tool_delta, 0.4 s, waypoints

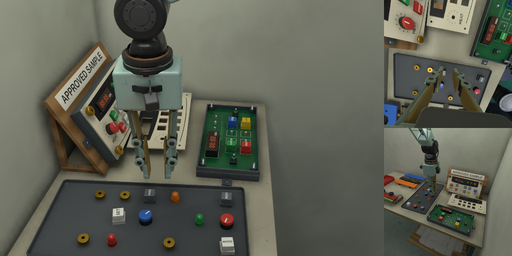R -73 519 631, 2 100 1, 100 -2 -2, 33. Base. Camera 604, 0 56 83, 100 0 0

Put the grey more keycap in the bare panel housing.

R479482517502499500500 B499500500
